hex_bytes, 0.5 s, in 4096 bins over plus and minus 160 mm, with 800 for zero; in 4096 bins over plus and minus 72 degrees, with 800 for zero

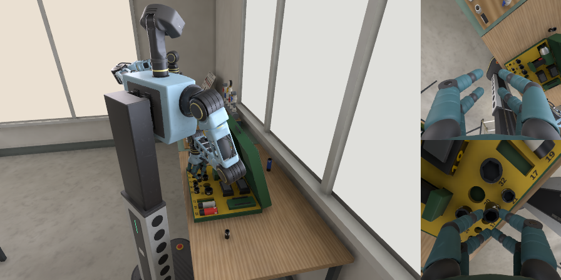R -78 710 1008, 0 100 0, -68 1 -73, 20, tips 18 -18 131, 19 19 131, -19 7 127, -19 -6 127. L -210 375 1321, 0 100 0, 90 0 -43, 24, tips 19 20 131, 19 -20 131, -19 -20 131, -19 20 131. Base. Camera 812, 0 45 89, 100 1 0

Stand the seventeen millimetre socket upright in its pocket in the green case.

6A578F9A47F480378DF3C8008008008008008008008008008008008007FD7FF7FF800800800C8D800800800800800800800800800800800800800800800
